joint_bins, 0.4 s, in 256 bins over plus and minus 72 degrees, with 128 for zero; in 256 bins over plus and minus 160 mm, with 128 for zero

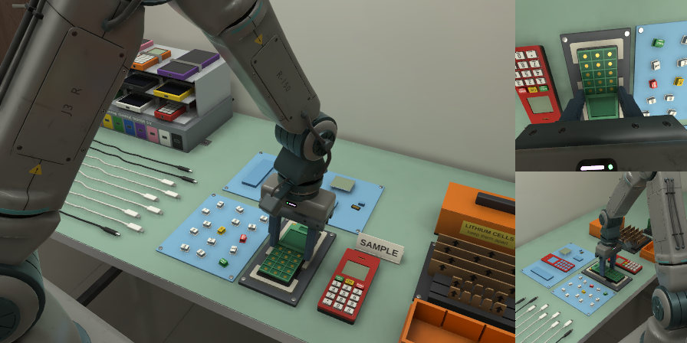R joints 27 28 8 119 -3 35 -25, 460 -147 34, -3 4 -100, -12 99 4, 53. Torso joints 482. Base. Camera -50 -434 588, 67 47 -57, 58 -82 0

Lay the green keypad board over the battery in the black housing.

127 129 127 128 127 126 128 117 128 128 128 128
